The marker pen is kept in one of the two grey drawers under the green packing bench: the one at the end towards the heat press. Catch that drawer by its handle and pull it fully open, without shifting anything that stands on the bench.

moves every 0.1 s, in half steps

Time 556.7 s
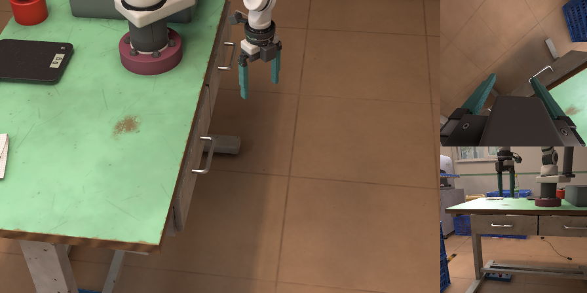C544 R513780587500600500420500440080

R500500500500500500490
R494504500498504501500
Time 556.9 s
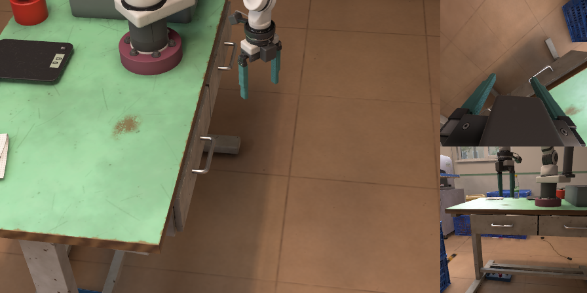C544 R513780587500600500420500441078

R482512502495510504480
R469522503494518506500
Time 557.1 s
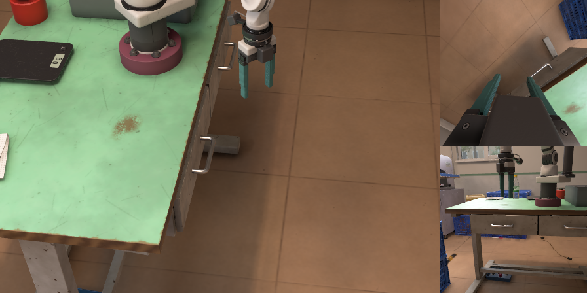C544 R511782588498600498417497444060

R458530502491526510490
R454536502489530510500
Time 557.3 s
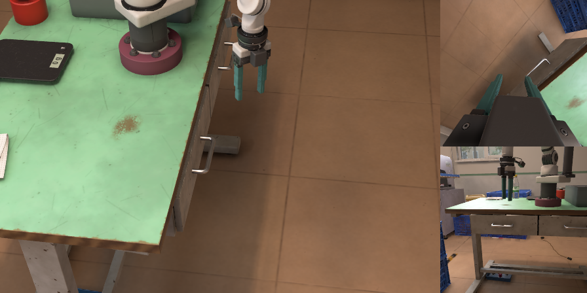C544 R506786588494600495412492454050

R456540501489530510490
R458544500489530510500
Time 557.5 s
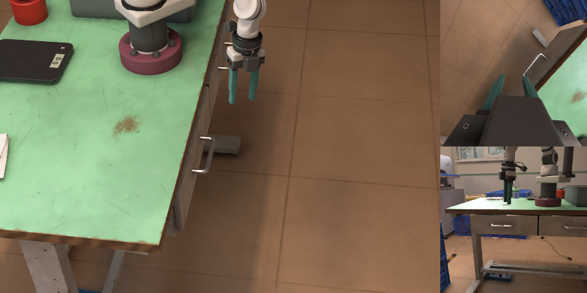C544 R501790588490599492407487464040

R461544499489530510490
R463546496487530511500
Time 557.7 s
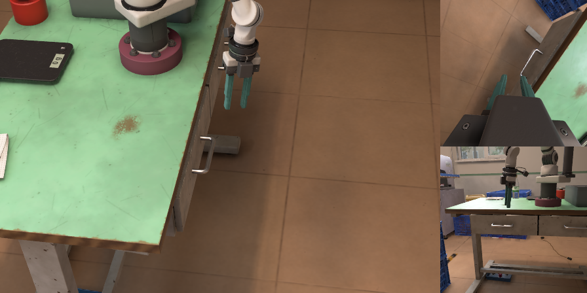C544 R497795588485598489405483475030

R464548496487530511500
R468548494489530510500
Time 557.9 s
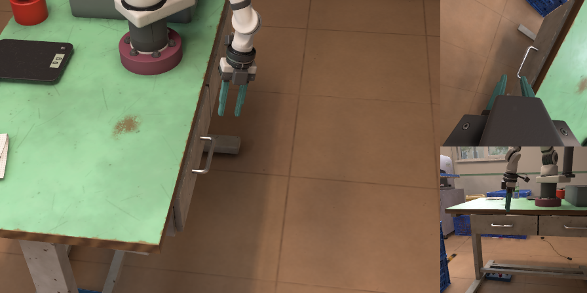C544 R494801587480597486403478487030

R470548494489530510500
R474546492489528510500
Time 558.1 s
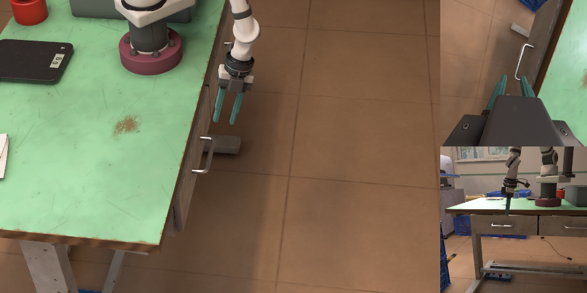C544 R490806586474595485404474499030

R478542493491524510500
R483534495492520507500
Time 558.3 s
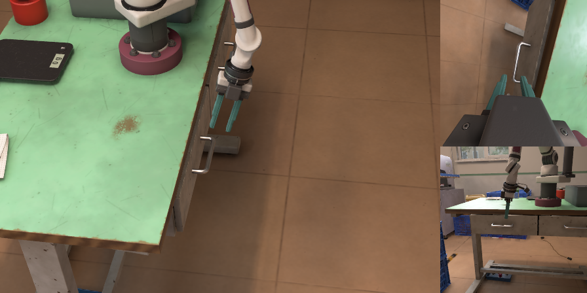C544 R488810586469594485405470508030

R488526496493516505500
R492516496
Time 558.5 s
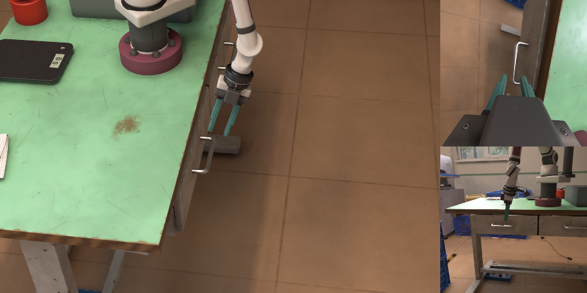C544 R487813585467593484406469513030

R497506499498502501500
R500500500
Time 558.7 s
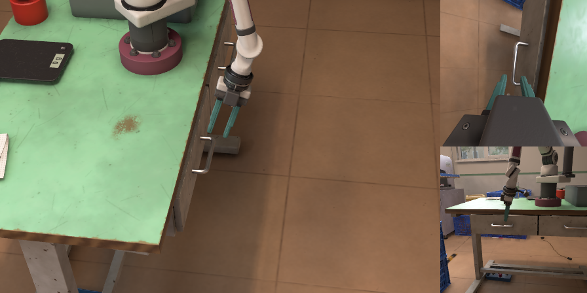C544 R487813585467593484406469514030

hold
hold
R495514498
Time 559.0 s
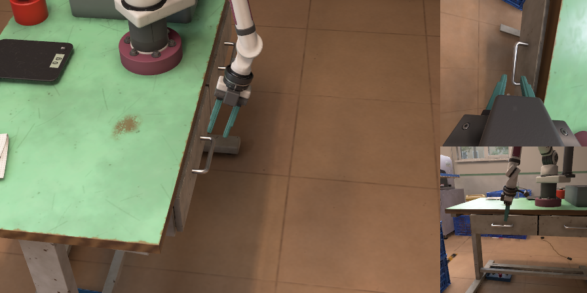C544 R487813585467593484406469514030

R487536492
R481554490
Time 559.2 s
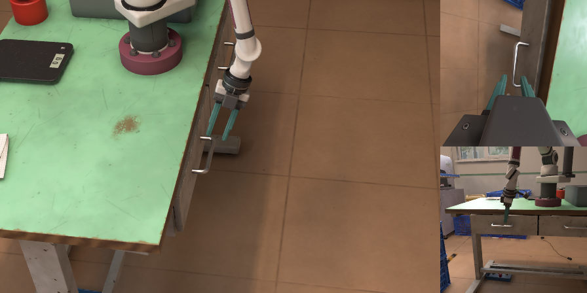C544 R485817584467593484406469514030

R479560488
R480554490
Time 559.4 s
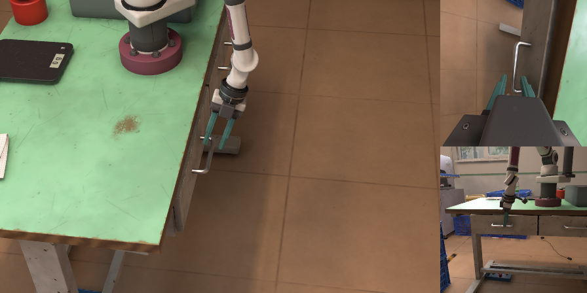C544 R483824583467593484406469514030

R485540493
R492524496
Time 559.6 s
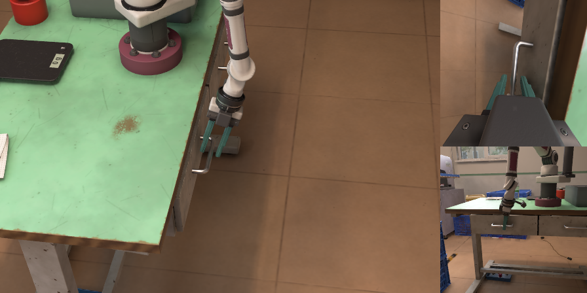C544 R481828582467593484406469514030

hold
hold
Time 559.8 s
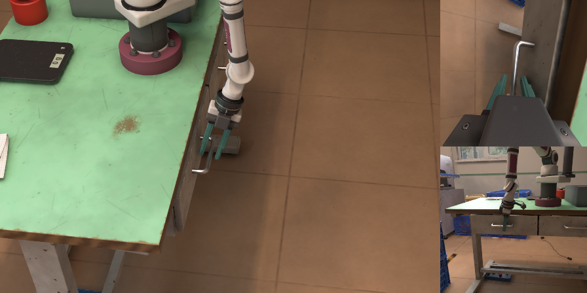C544 R481830582467593484406469514030

R500500500500500500470
R500500500
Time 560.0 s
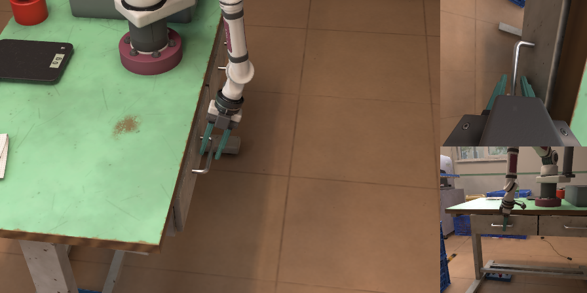C544 R481830582467593484406469514030

hold
hold
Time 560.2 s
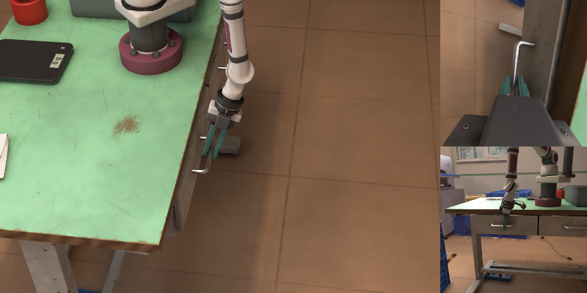C544 R481829582467593484406469514012

hold
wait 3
R506500498
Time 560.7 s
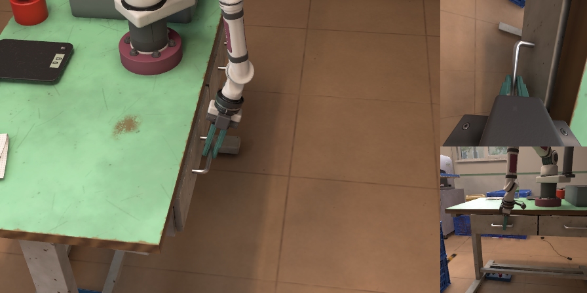C544 R481829582467593484406469513012

R524500496499502496500
R550500491495502493500
